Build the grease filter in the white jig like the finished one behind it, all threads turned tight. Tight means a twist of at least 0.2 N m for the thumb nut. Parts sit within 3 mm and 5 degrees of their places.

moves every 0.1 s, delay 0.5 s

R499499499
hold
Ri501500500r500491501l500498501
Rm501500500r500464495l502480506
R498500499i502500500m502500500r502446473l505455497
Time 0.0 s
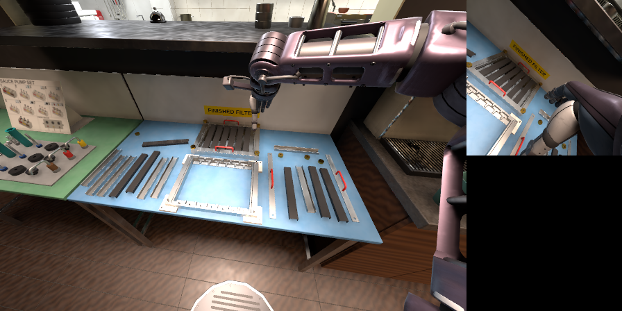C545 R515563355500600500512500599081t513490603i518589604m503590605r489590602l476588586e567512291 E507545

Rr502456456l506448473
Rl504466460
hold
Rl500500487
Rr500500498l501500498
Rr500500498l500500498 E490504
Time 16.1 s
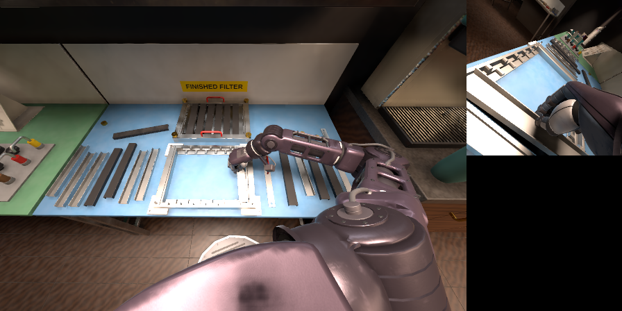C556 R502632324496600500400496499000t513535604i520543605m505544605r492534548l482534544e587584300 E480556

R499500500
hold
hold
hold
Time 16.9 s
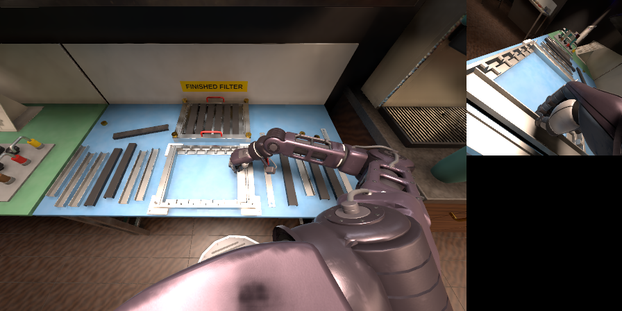C556 R503633325492600501400492505000t513535604i520543605m505544605r492534548l482534544e589584298 E480556

R499509499
R500509499t507537475i493479488r500501499l500501499
R499506499
R499502499
hold
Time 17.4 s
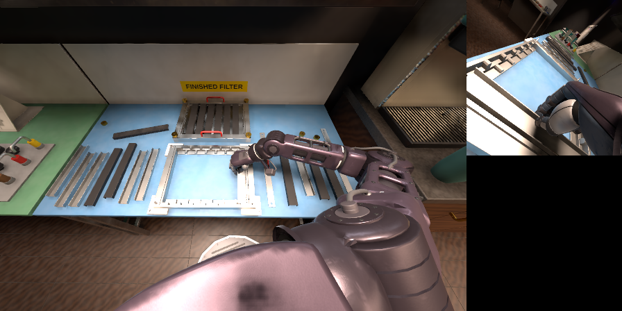C556 R503636325493600500400492505000t513535604i520543605m505544605r492534548l482534544e589585298 E480556

hold
Rt503521490i496489495m499490494
Rt499500500i500499500m500499500
Rt500498500i501502500m500502500
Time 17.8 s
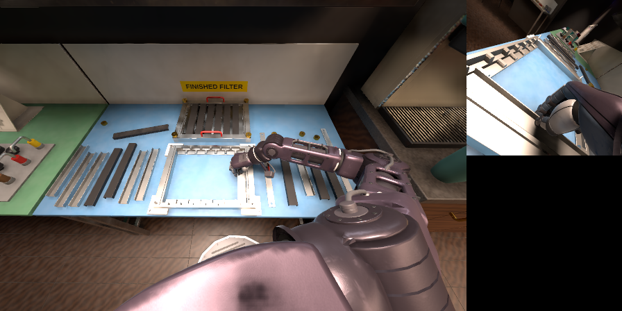C556 R503639325493600500400493505000t513535604i520542605m505543605r492535547l481535543e588586297 E480556

Rt500496500i502505500m499504500
Rt500492500i501511500m499508500r500500501l500500501
Rt500491500i499510499m499508500r500499505l501498503
Rt500491500i499505499m499505500r500499504l501498505
Ri499501500l500499503
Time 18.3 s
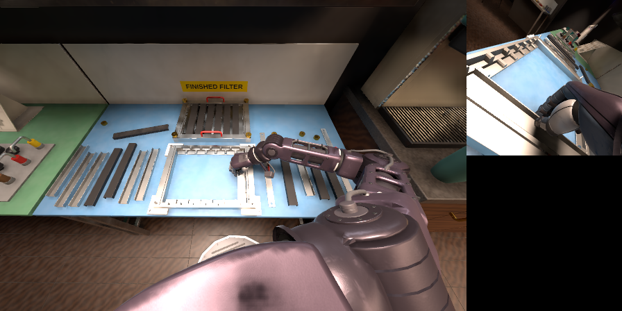C556 R503639325492600501400492505000t513534604i520544606m507544605r492535547l481535543e588586297 E480556

Rt500495500i500499500r500500502l500498503
Rt500497501l500499502
Rr500500502l501499502
Rt500499501r500500502
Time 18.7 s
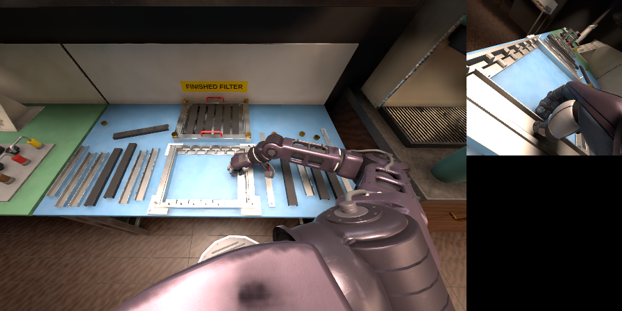C556 R503639325493600501400493505013t513527604i520553605m505552605r492534550l482534544e588586297 E480556

R500497500l500500501
R500491500r500500502
R502481500t500502500
R505472500t500503500
R518472502t500503500l500500501
R537484504500499499500
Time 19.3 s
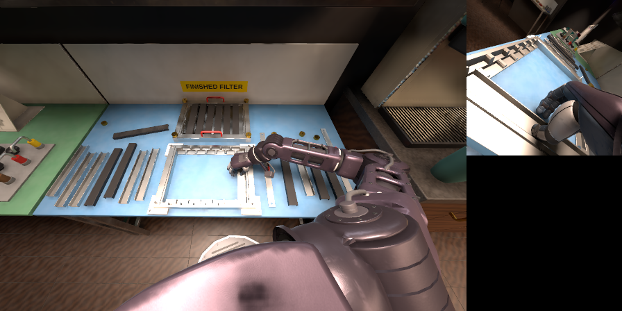C556 R503639325493600501400493505017t513523604i520553605m505553605r492534553l482532549e588586297 E480556

R552495506500498498500
R557499506500497498500
R558499507500497498500
R557500507499498498500
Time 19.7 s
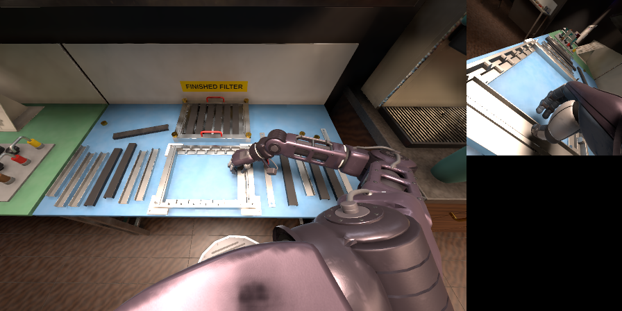C556 R504632325493600501400493505016t513524604i520553605m505553605r492534555l482532549e590582298 E480556

R558500507499498497500
R557500506500497497500
R558500506500497498500
R557500507500497498500
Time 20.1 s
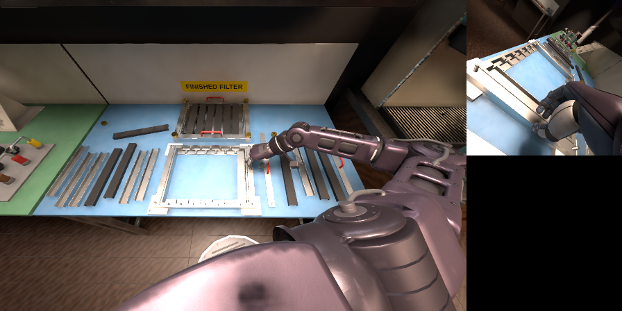C556 R523628327494600501400494502015t513526605i520553605m505553605r492534555l482532550e600568291 E480556

R551504506500498498500
R538511504500498498500
R523513502
R509508501
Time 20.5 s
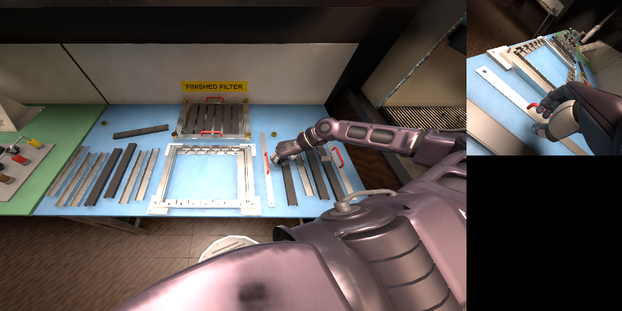C556 R547628330497600500400497499015t513526605i520553605m505553605r492534555l482532550e605554286 E480556

hold
hold
hold
hold
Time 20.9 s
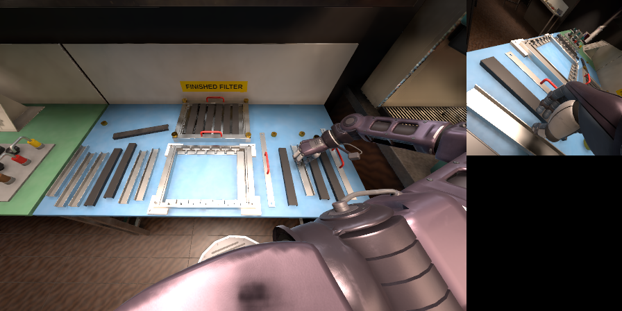C556 R568630333499600500400499496015t513526605i520552605m505553605r492534555l482532550e606549284 E480556

hold
R499500500
hold
hold
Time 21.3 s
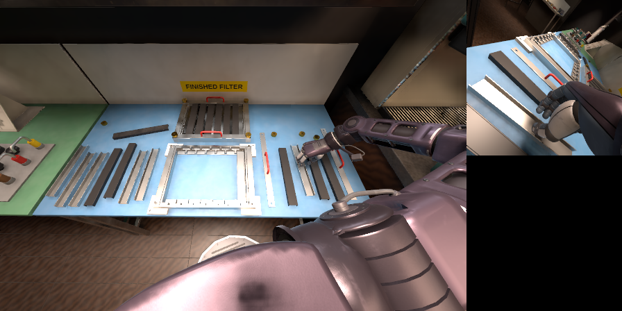C556 R570632333500600500400500495015t513526605i520552605m505553605r492534555l482532550e606551284 E480556

hold
Rt500488500i500512500m500512500
Rt500487500i500513500m500513500
hold
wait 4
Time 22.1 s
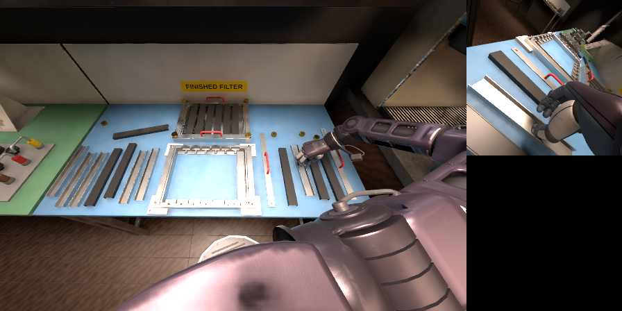C556 R570632333500600500400500495025t513521605i520558605m505558605r492534555l482532550e606551284 E480556

hold
R498504501
R498511501
R498516501
R498517500
R498513500
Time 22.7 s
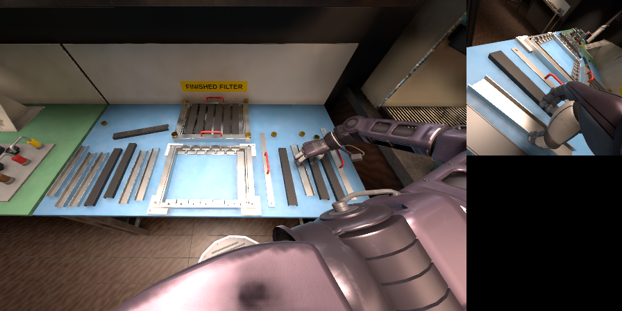C556 R570632333500600500400500495040t513513605i520565605m505566605r492534555l482532550e606551284 E480556

hold
hold
R499500499
hold
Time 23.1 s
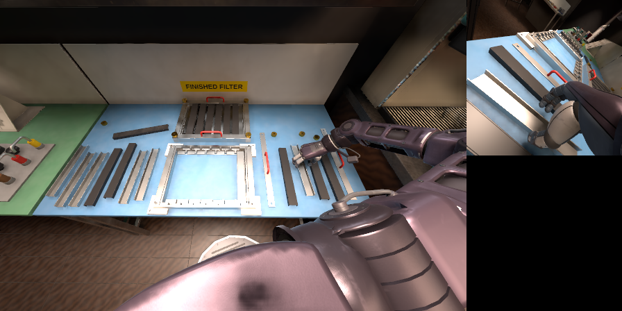C556 R570637333500600500400500495040t513513605i520565605m505566605r492534555l482532550e605554285 E480556

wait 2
Rt500506500i500495500m500495500
hold
Rm500495500
Rt500505500i500496500m500495500
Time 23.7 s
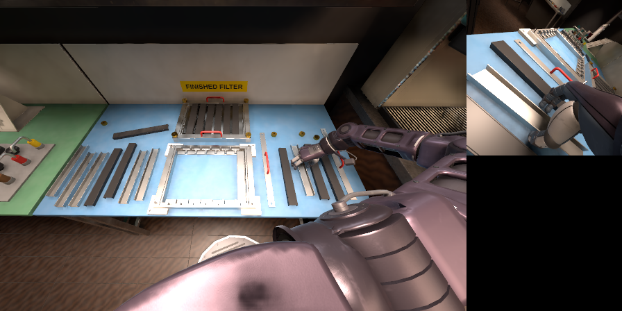C556 R569640333500600500400500495040t513513605i520565605m505566605r492534555l482532550e605557286 E480556

Rt500499500i500496500m500495500
Rt500500499i500501500m501500500
Rt500507499i499499500m500498499l501501499
Rt501514497i499497499m500497498r500500498l501500498
Rt501517497i499493499m500493498
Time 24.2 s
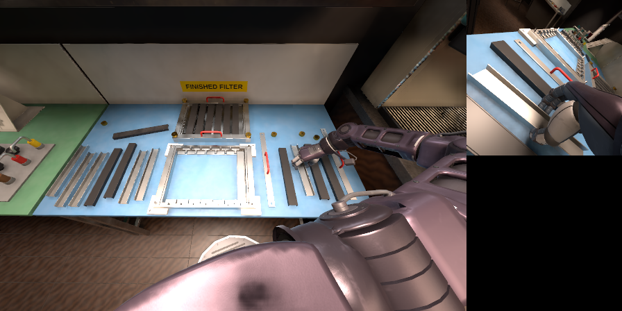C556 R569640333500600500400500495030t513518605i520561605m505561605r492534555l482532550e605557286 E480556

Rt501514497r500500497l501500498
Rt501514497i499492499m500492498l501500498
Ri499492498r500500498
Rr500500498l500500498
R500499500r500500498l500500498
R500494500
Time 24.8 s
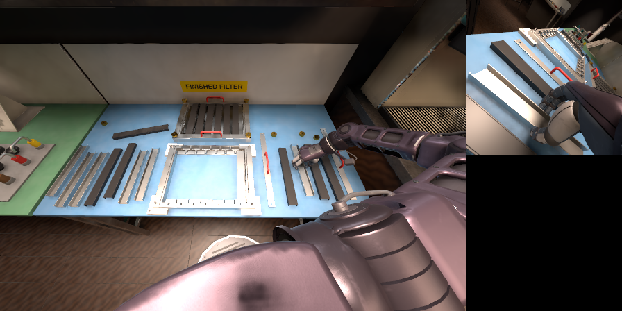C556 R569640333500600500400500495028t513520604i520560605m506560605r492534554l482532549e605557286 E480556

R499485500t501515496r500500498l500500498
R496474499
R491464498
R478466497r499501498l500501499
R460480496
R448493495500501500500
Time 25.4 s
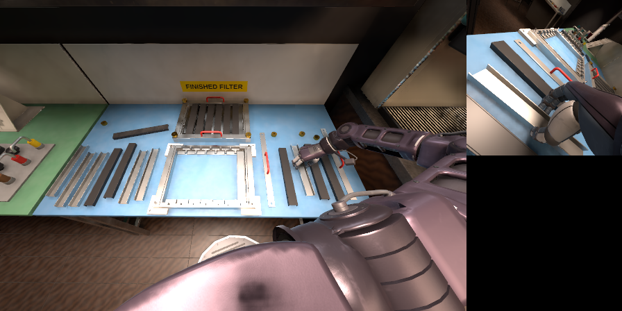C556 R570639333500600500400500495027t513519604i520559605m506559605r492534550l483533545e605556286 E480556

R443498494
R442499494500501501500
R443499493500501501500
R443499493500502501500e487535515
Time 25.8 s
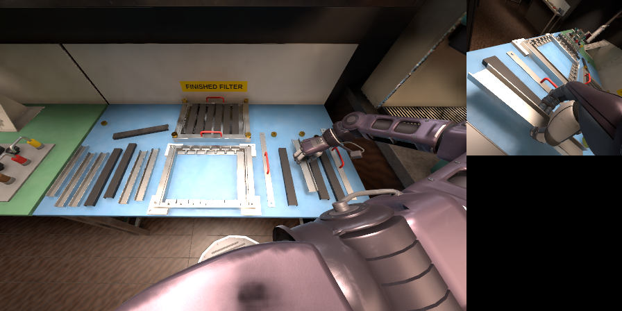C556 R566627333500600500400500496027t513520604i520559605m506559605r492534549l482533544e606548284 E480556

R443499493e483535518
R442499494e478536521
R442499493500501500500
R443500493500502500500
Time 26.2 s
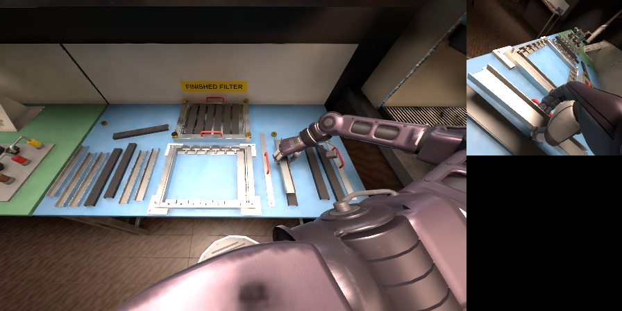C556 R544625330500600500400500496027t513520604i520559605m506559605r491535548l482534543e605555287 E480556

R444500493
R452506494
R467516496
R483519497
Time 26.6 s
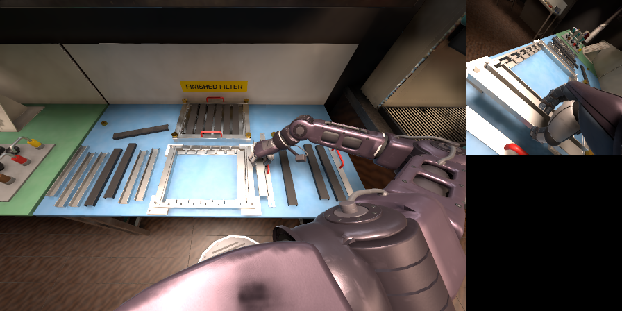C556 R521625328500600500400500498027t513520604i520559605m506559605r491535548l482534543e598571294 E480556

R494511498
hold
hold
R500504499501501501500
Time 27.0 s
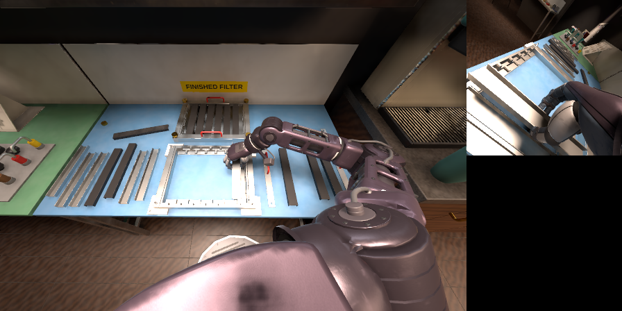C556 R500627325500600500400500500027t513520604i520559605m506559605r491535548l482534543e584585303 E480556

R500509498
R500512498501501500500
R499511499
R499510499
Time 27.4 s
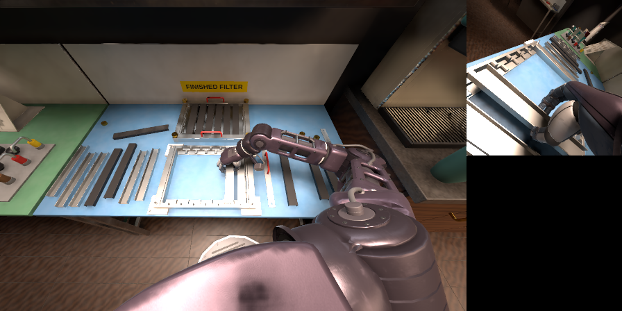C556 R496632325500600500400500500027t513520604i520559605m506559605r491535548l482534543e580589303 E480556

R499509499
R500506499i500493498m499492497r500501499l500501500
hold
hold
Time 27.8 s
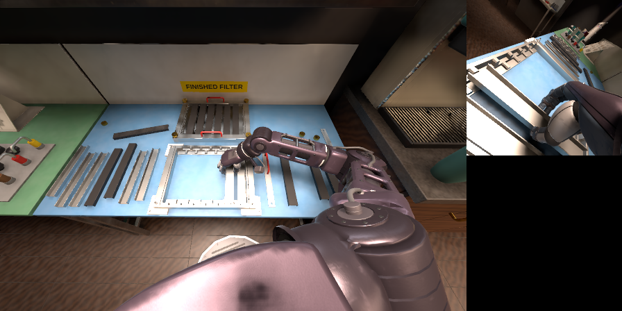C556 R496635325499600501400499501027t513520604i520559605m506559605r491535548l482534543e581590302 E480556

hold
Rt501508499i500497500m500496499
Rt500501500i499500500m501500500
Rt500498500i500502500m500502500
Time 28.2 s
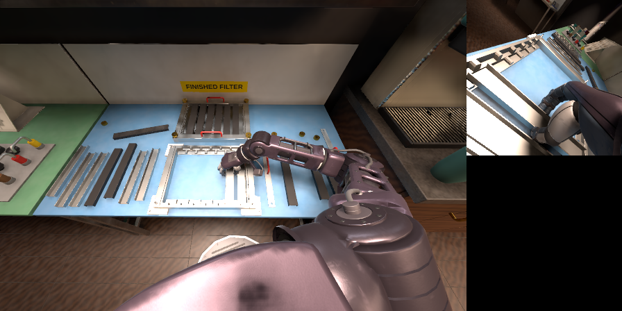C556 R496639325499600501400499501027t513519604i520559605m506559605r491535547l482534543e580592301 E480556

Rt500497500i500504500m500504500
Rt500497500i500503500
Ri500501500
Rt500497500
Rt500496500i500499500
hold
Rt500495500
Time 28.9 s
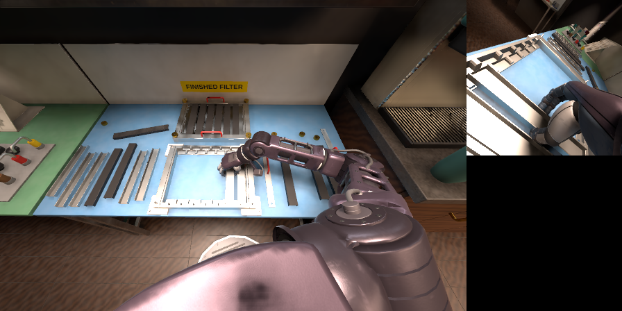C556 R496639325499600501400499501031t513518605i520562605m505562605r491535547l482535543e580591301 E480556

R499496499
R500490499t500495500
R496483500t500495500
R487478500t500498500r500500501
R472481501t500501500i500501500r500498502l500499503
R455490501t500502500r500499505
R444497502t500502500r500499503l500499505
